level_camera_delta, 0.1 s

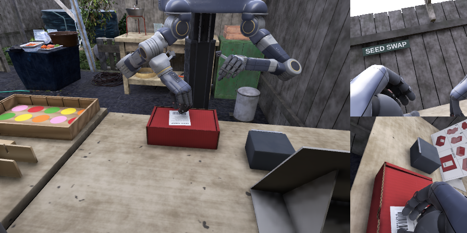R 26 346 685, 1 100 2, 86 0 -50, 21, tips 15 29 124, 21 65 125, 4 65 125, -13 65 121, -27 68 109. L 185 241 762, -57 46 -68, -5 81 59, 17, tips 15 -31 124, 21 -62 125, 4 -62 125, -12 -63 122, -28 -65 109. Base. Camera 445, 1 49 87, 100 -2 0

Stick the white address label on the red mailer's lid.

R500511506500500500501t500500500i500500500m501500500l500501500 L511493502500500500500t500500500i500500500m500500500r500500500l500500500 B500500500
